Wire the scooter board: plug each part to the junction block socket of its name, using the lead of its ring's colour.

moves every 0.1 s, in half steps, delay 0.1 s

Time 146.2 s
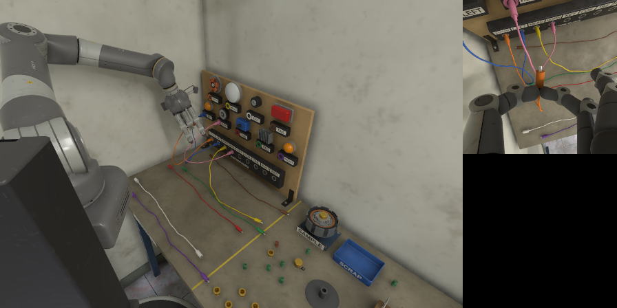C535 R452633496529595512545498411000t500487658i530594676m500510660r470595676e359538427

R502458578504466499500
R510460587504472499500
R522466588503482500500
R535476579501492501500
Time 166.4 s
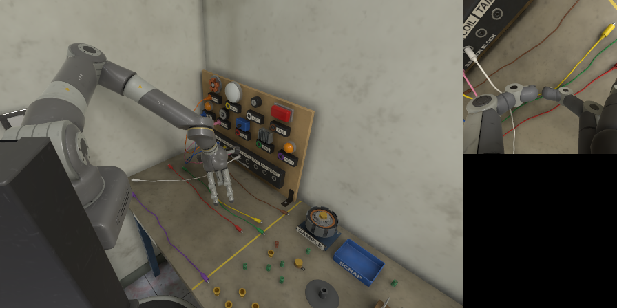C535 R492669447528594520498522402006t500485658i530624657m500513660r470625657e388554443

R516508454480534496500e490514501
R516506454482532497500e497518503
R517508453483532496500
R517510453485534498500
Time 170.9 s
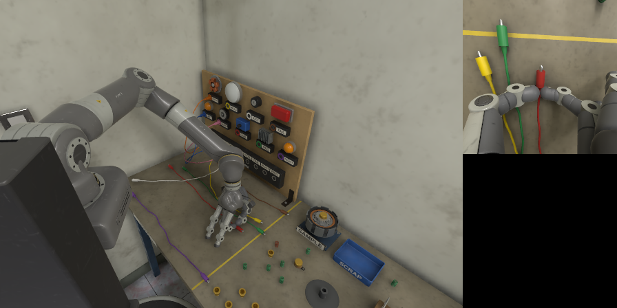C535 R503698408507597476424490436000t500487658i530613666m500510660r470610668e421573446

R515428481500498500500t500503498i500494504m500494497r500492505e497456500
R515410481500494500500i500493504r500492505e493448498
R518400481501488499500i500494503r500493504e489442496
R516396485501480499500t500504497i500496502m500493496r500495503e485438495
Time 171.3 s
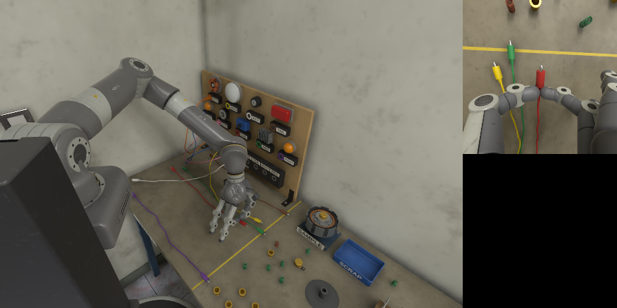C535 R506683404508597477425490434000t500487658i530606671m500510660r470602673e421563446

R513394491503472497500t500505497i500495502m500492496e479434492
R512398495504468496500t500506497i500494503m500491495r500497501e475438490
R510400496504466496500t500506496i500494503m500489494
R506400500504464496500t500507496i500495502
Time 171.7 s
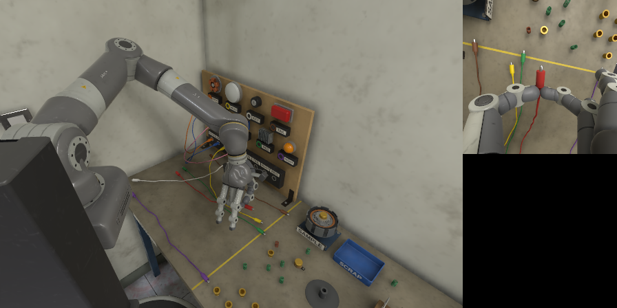C535 R510660402514597482440494420000t500487658i530600674m500510660r470597676e417549444

R503402503504462496500r500499500
R497402508504462496500e463440479
R487400519506464498500e453444477
R476422540506464498500e443450475
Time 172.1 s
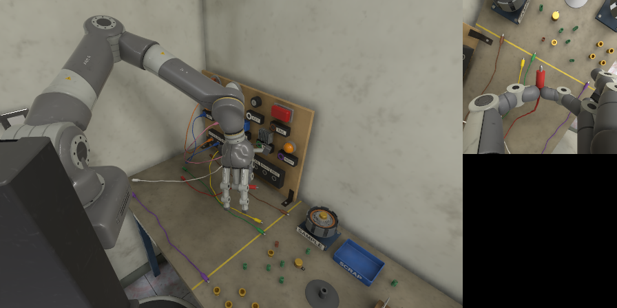C535 R510637403521597491465499406000t500487658i530595676m500510660r470595676e409534440

R465458566504464496500
R461496583504466496500
R465530587506466498500
R472554583507464499500
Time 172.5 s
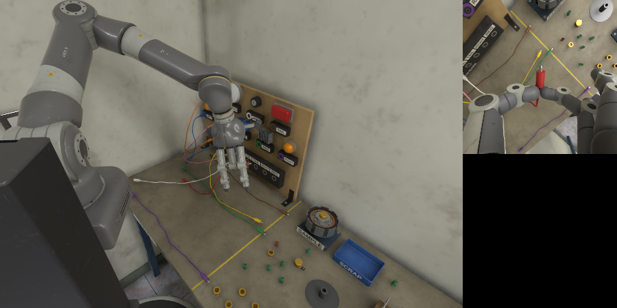C535 R502628418525597503495504400000t500487658i530595676m500510660r470595676e394527435

R477564577507462499500e491524511
R480568571506462498500
R482570567507462496500
R485572561507464499500
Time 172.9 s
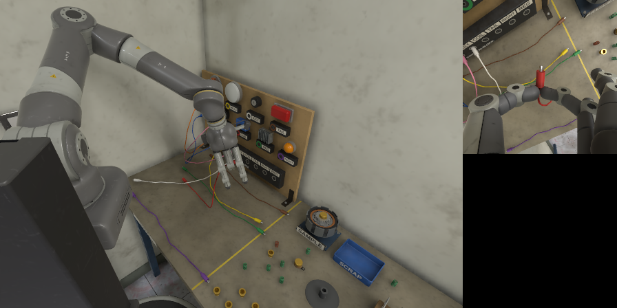C535 R498640433524596513520508402000t500487658i530595676m500510660r470595676e393531437

R491574559508464501500
R495576561507464502500e528552523
R498580564506466500500
R503582567504472499500
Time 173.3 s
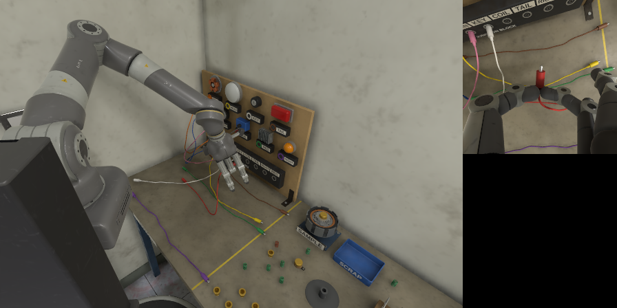C535 R495658449518595524549512414000t500487658i530595676m500510660r470595676e398544442

R511578570503482500500
R521570572503490500500
R530558570
R532540560
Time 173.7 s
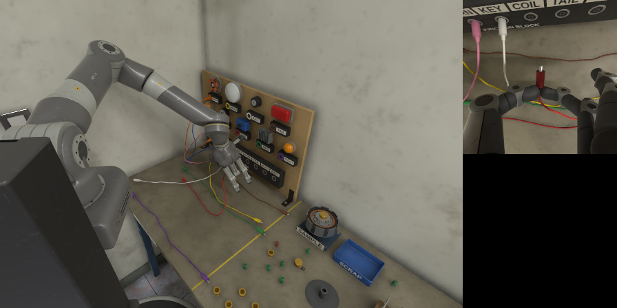C535 R498675465515595528560513421000t500487658i530595676m500510660r470595676e405557446

R530522543
R524510524
R511504509
Rt500505497i500499501m500492496r500499501
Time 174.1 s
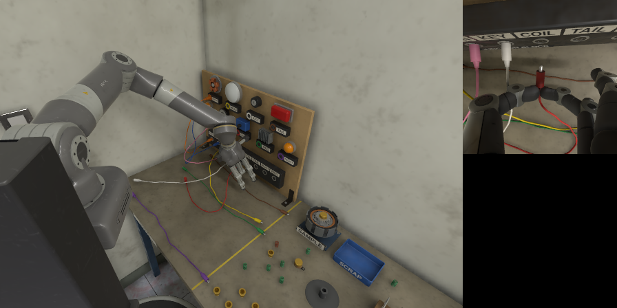C535 R503679473515595528560514421000t500487658i530595676m500510660r470595676e410561446

Rt500503498m500495498
Ri500501500r500501500
Ri500502499r500502499
R508498506i500503499
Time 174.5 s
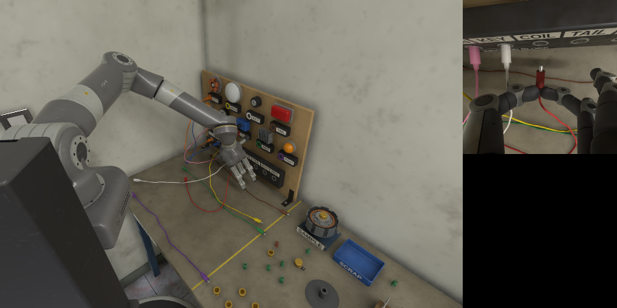C535 R503679473515595528560514421000t500487658i530594677m500510661r470595677e410561446

R522498518
R527500524500502500500
R523500520
R515500514
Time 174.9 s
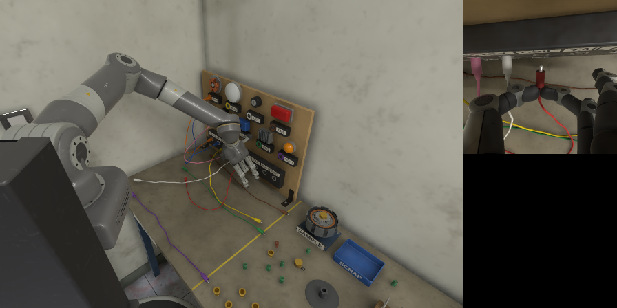C535 R508679477515595528559514421000t500487658i530597675m500510661r470596676e414562446

R508500509
R505500506
hold
R504496502501500499500t500504497
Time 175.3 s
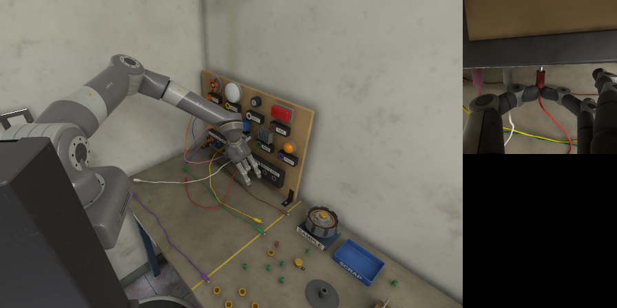C535 R509679479515595528559514421000t500487658i530597675m500510661r470597675e415563446

R504492499503500497500t500505497i500499500m500493497
R504486499503500495500m500492496r500499500
R507484499505502493500t500506496i500499500m500491495
R510486502t500507495i500499500m500490494
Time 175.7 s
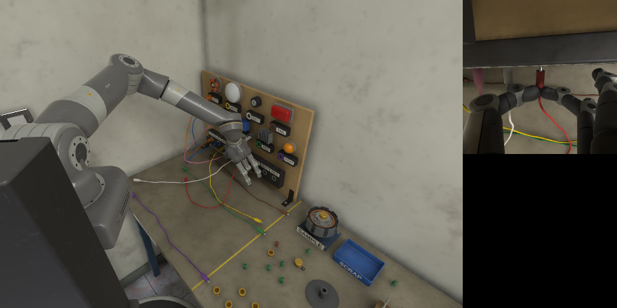C535 R509678478517594529560514421000t500487658i530596676m500510661r470596676e414562446

R512492505503502497500t500508495m500489493r500499501
R515494508i500499501m500487492
R516496510
R519496510
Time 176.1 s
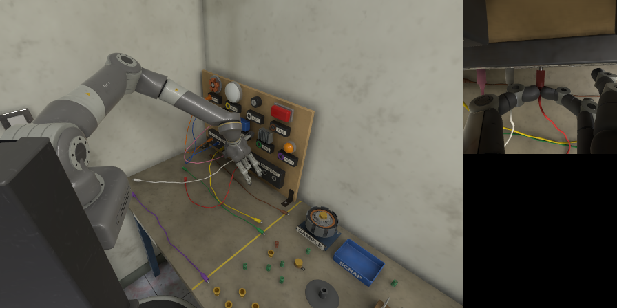C535 R510677479519593531560514421000t500487658i530595676m500510661r470595676e413562446

R522496513
R523496514
R526494517
R529494517
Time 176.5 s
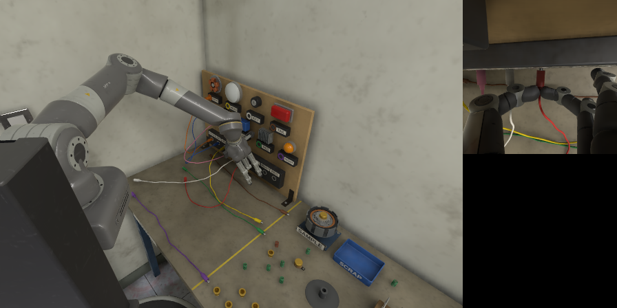C535 R510677479518593530560514421000t500487658i530595677m500511661r470595677e414562446

hold
hold
hold
hold
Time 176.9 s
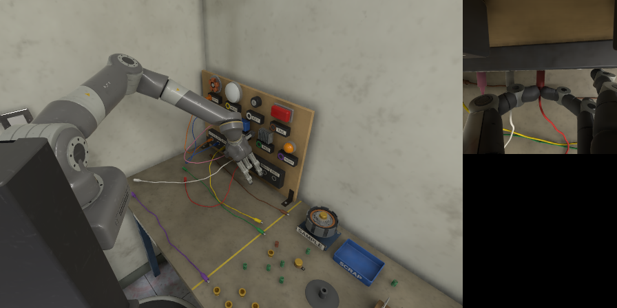C535 R511677479519593531560514421000t500487657i530595677m500511661r470595677e414562446

R515496508t500507497i500501499
R506496500t500504498i500508496m500491495r500508496
R489490488t500499499i500512494m500499497r500517491
R469480474499500499500t500495500i500521487m500505499r500527482
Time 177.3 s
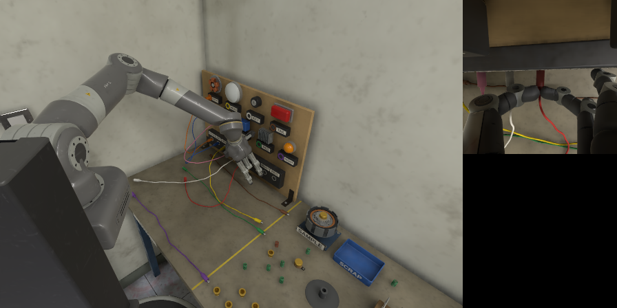C535 R511676479519593531560514421000t500487658i530596676m500510661r470596676e414562446

R439474461493498501500t500495500i500518488m500506499r500522485e439474498
R417470461489498502500i500515489m500506501
R407472467481500506500i500512491r500507494
R402474474474504510500t500501500m500499500
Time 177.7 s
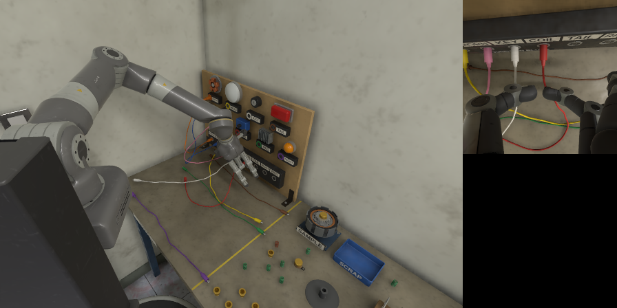C535 R497670471519595526560510421010t500483658i530619662m500516660r470623659e397554445

R402478485469508514500t500504499i500503498m500496498r500500499
R401484494465512515500t500502500i500502498m500498500r500502498e439488485
R400490505465512515500t500503499i500499500m500497499r500502498e450502488
R399494512467514514500t500499501i500501499m500501501r500504496e459506490
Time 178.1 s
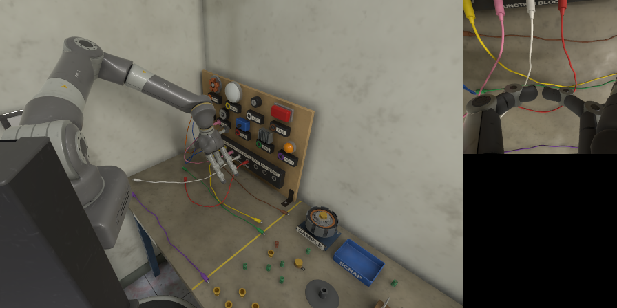C535 R475666468510599503554497416005t500485657i530623658m500513659r470620661e383550441

R397496516469516514500t500500501i500504496m500500501r500505496
R395502518472518514500i500503497
R397506519476522516500i500504496
R395508520482524516500i500504496r500504496
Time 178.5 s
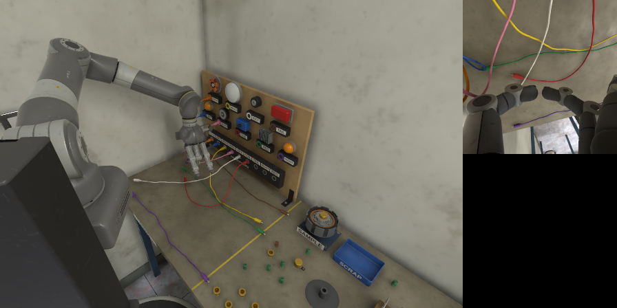C535 R452666470500598481544483412006t500485658i530621660m500513660r470622659e378550439

R397510519489526518500
R397512516493530519500
R398514515497532518500e500488497
R397518514502532520500r500503497e496488496
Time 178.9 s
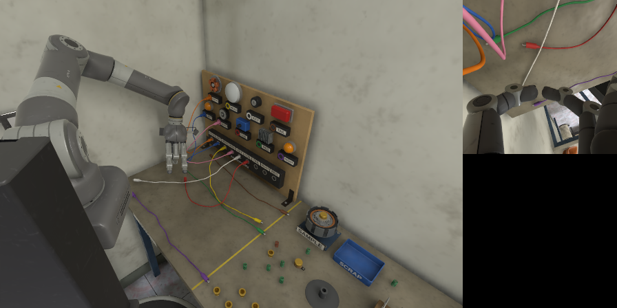C535 R431668473485596475529480406006t500485658i530621660m500513660r470622660e378547439

R396524512503532521500e499486496
R400530511504530520500e497492497
R406540511507526517500e493502498
R411550512508520515500e487510498
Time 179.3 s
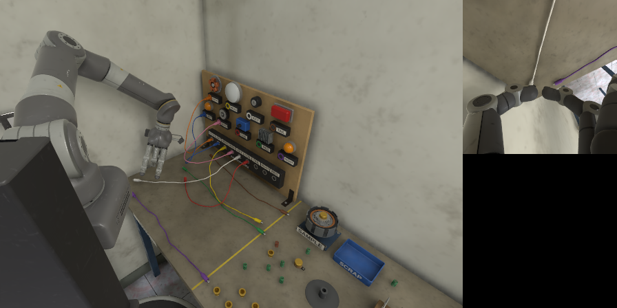C535 R408673476467593482509484402006t500485658i530621660m500513660r470621660e376545437

R429562510508514509500r500503497e486528502
R453568507507508505500e488540505
R474558504
R490542501r500503497
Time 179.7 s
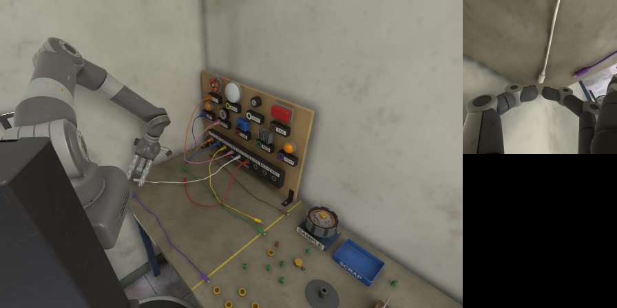C535 R393686478459591491499489401006t500485658i530621660m500513660r470620661e373551438

R499522501
R500506500
Rr500503497
hold
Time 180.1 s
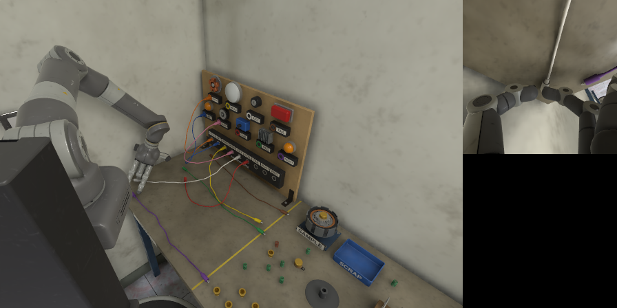C535 R391692479458591491498490401006t500485658i530621660m500513660r470619662e373555439

R500500497501502499500r500503497
R503504492499506490500r500507494
R505508485497512479500
R504510480497516473500
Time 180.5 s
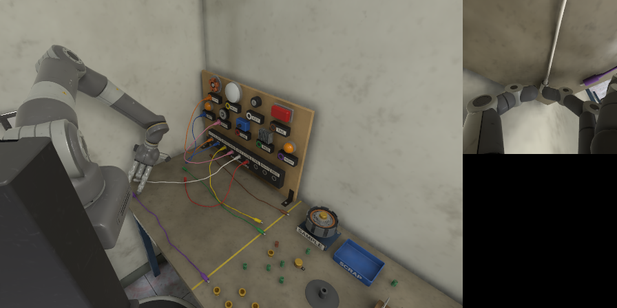C535 R392692478461592492496490401006t500485658i530621660m500513660r470618663e371555438

R504510483499514474500
R502514490500508484500
R500520497
R496520501
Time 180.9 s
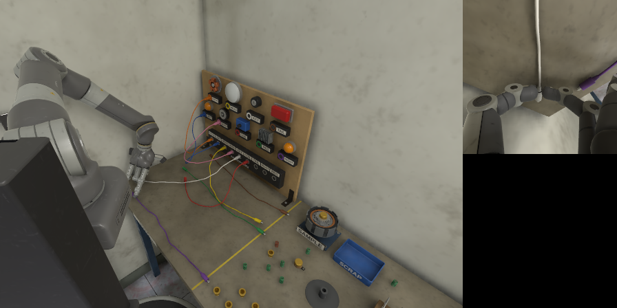C535 R393695474476597494485490402006t500485658i530621660m500513660r470625657e361555433

R491514502
R489508502
R486506502
Rt500499500
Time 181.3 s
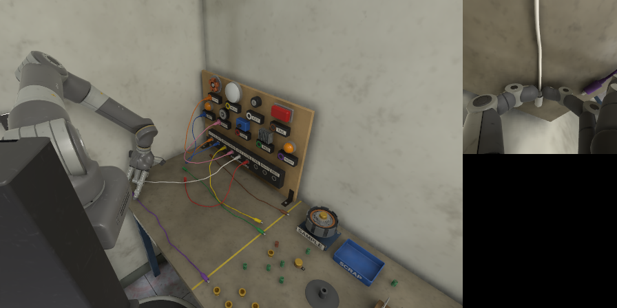C535 R391698475476597494485490402005t500485658i530621660m500513660r470625657e360558433

hold
Rt500498501
R497502500t500503501i500503497m500495500
hold
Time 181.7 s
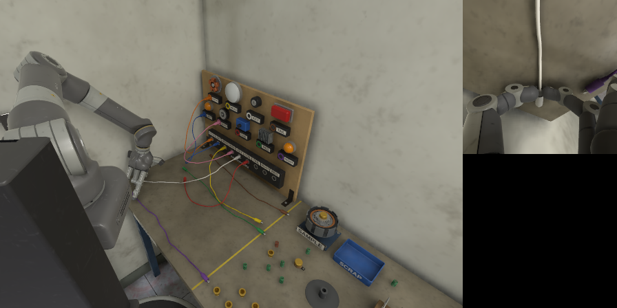C535 R390698475476597494485491402005t500486657i530621660m500513660r470625657e360558432

Rt500500501m500499500
Rt500500499i500503497m500496497r500499501
Rt500501499i500501499m500495496r500497503
Rt500502499i500499501m500494497r500495504
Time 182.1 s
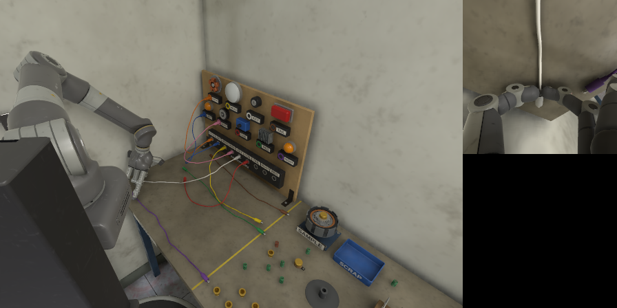C535 R390698475476597494485491402002t500487657i530620661m500512661r470625657e360558432

Ri500499501r500495504
Ri500499501r500496503
Rr500495504
Rr500494504
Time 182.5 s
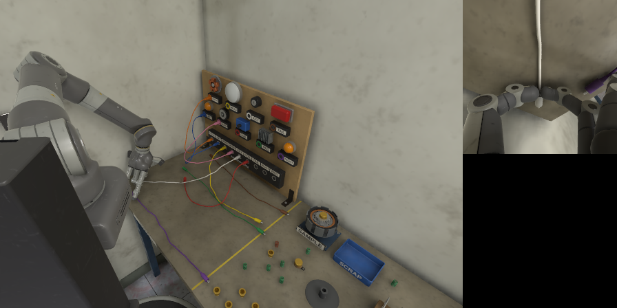C535 R390698475476597494485490402001t500487657i530619662m500510660r470619662e360558432

hold
Rt500503499i500497502m500495497r500495504
R500492500t500504499i500496503m500494497r500494504
R501476499i500496503m500493496r500493505
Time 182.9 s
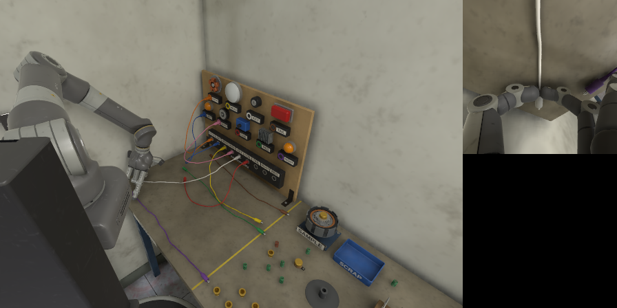C535 R390698475476597494485490402000t500487657i530618663m500510659r470613666e360558432

R510454499499502501500t500504498i500493505e496472493
R526434499497504500500t500502499i500492505m500495498r500493504e506458495
R543424497494508500500t500503499i500493505e517450498
R558422496494518500500i500493504m500494497r500494503
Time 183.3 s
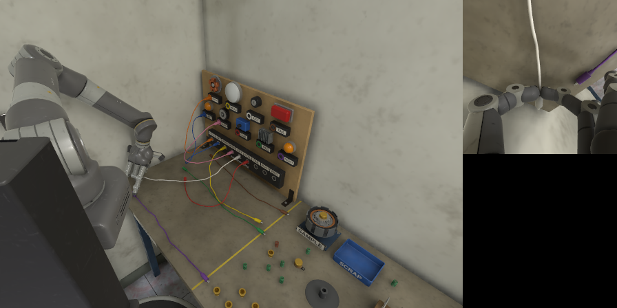C535 R393689475476597494483490402000t500487657i530611668m500510660r470606671e360551431

R564430497493526498500t500504498i500493504m500493496r500494503
R564442497493532498500t500505497i500496502m500491495r500494503
R561452497493534498500i500495502m500490494r500495502
R557458498495534497500t500506496i500495502m500489493r500496502
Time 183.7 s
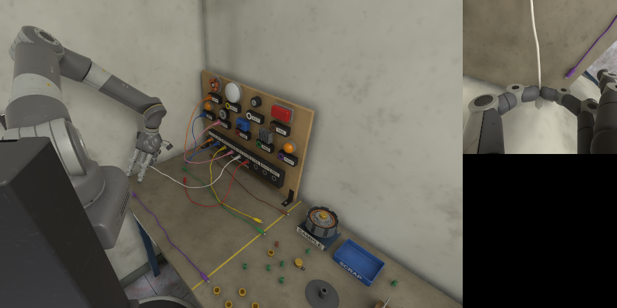C535 R406673474476597494465486407000t500487657i530603673m500510660r470599675e366540431

R554462498495536494500i500495502
R553464496493536495500t500507496i500495502
R555466496495536494500i500496502
R557466498496536496500
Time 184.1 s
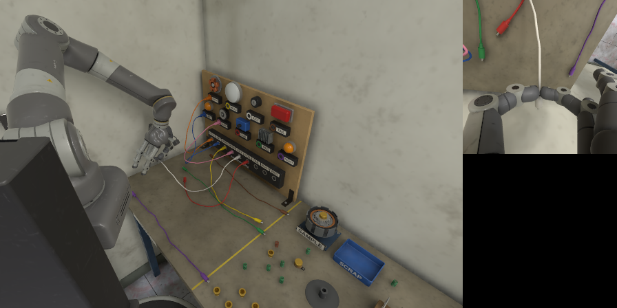C535 R420664474478597497438483423000t500487657i530597675m500510660r470595676e373533432

R555466496496534496500e514488501
R555466496496534493500e510488499
R553468496498536491500e511486498
R554468495499536493500e514486498
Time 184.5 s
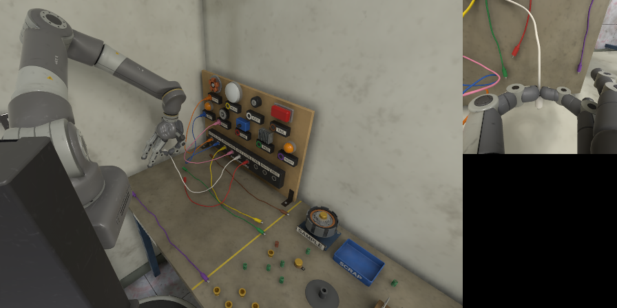C535 R431657473481598499421485441000t500487657i530595676m500510660r470595676e376531432

R554468495499534493500
R553468496499534493500
R551470495502536493500
R552470492502536493500
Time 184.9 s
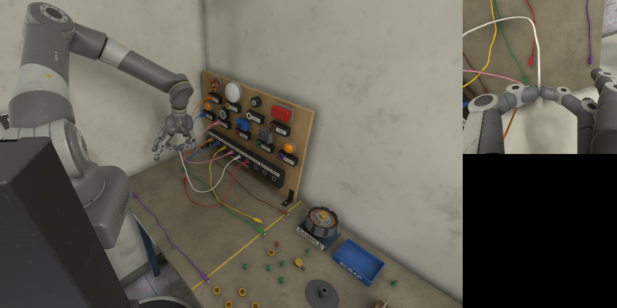C535 R443650472487599503407489465000t500487657i530595676m500510660r470595676e379528431

R549470492502534493500
R549470494502536493500
R549470494502536493500
R549470494505534493500
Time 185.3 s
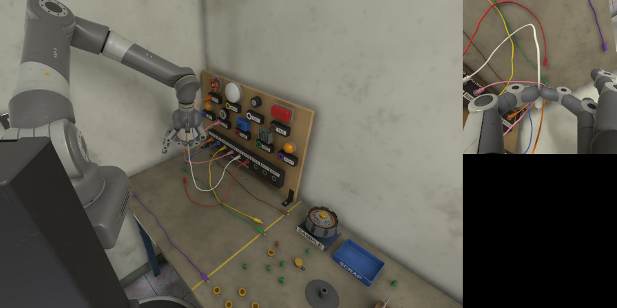C535 R454643471493599508401494492000t500487657i530595676m500510660r470595676e381524431

R547472493505534493500e504496499
R547472493505536493500e504498499
R546472494504536496500e507496499
R546472494504536496500
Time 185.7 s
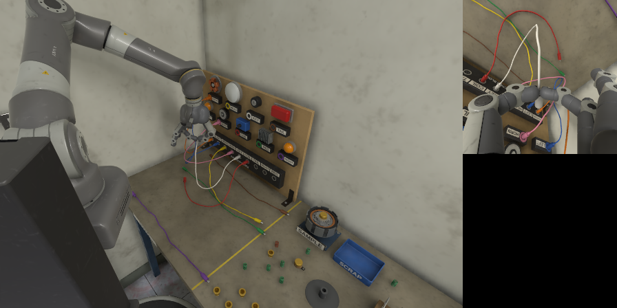C535 R465637470501599512402498519000t500487657i530595676m500510660r470595676e383523430

R547472496506534495500
R547474499506534495500
R551472497504536496500
R558470499506536498500
